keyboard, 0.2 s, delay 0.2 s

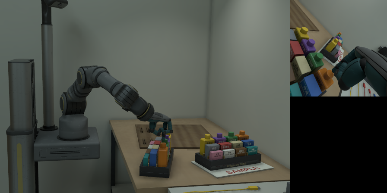R 72 337 1187, 18 97 16, 92 -23 33, 0, tips 18 37 68, 15 39 104, 5 37 62. Base. Camera 470, 0 16 99, 100 -2 0

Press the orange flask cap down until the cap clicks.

> f8
